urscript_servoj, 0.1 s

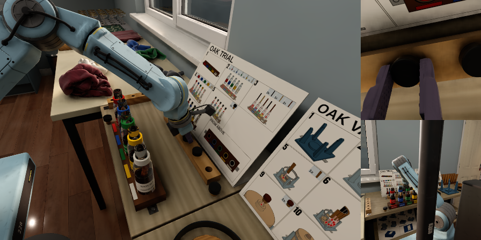R joints -25 51 -45 91 46 46 123, 688 -15 41, 34 0 -94, 1 -100 0, 30. Torso joints 405. Base. Camera 460 -444 477, 33 73 -60, 91 -41 1
servoj([-0.4439, 0.8882, -0.7795, 1.5957, 0.8095, 0.8065, 2.1401])
rq_move(150)
set_torso([0.405])
set_base([0.000, 0.000, 0.0000])

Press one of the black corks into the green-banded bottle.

rq_move(250)
set_base([0.000, 0.000, 0.0001])
